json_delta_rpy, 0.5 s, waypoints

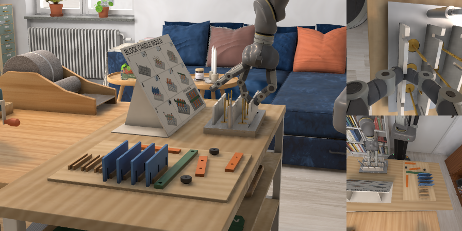R 460 -187 880, 14 1 -99, 98 16 14, 0, tips 0 -12 175, 30 127 155, 0 9 177, -30 126 155. Camera -26 1428 1264, 41 -87 -26, -90 -43 -1

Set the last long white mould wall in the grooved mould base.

{"arm": {"position": {"x": -0.5, "y": -1.1, "z": -7.9}, "thumb": {"thumb_x": 0.0, "thumb_y": 21.0, "thumb_z": -10.7}, "index": {"index_x": 0.0, "index_y": 0.6, "index_z": 0.5}, "middle": {"middle_x": 0.0, "middle_y": -32.7, "middle_z": -19.0}, "ring": {"ring_x": 0.0, "ring_y": 0.6, "ring_z": 0.5}}}
